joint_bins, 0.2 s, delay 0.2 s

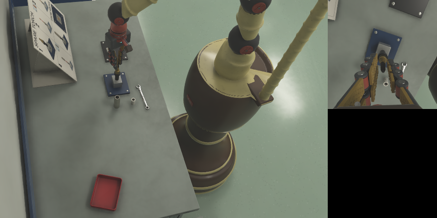R joints 20 7 29 99 0 45 58, 516 -176 161, -1 1 -100, -98 -20 1, 18. Torso joints 247. Base. Camera 932 759 1432, -33 -43 -84, -90 42 14

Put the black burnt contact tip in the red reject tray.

128 127 128 129 128 128 218 35 128 128 128 128
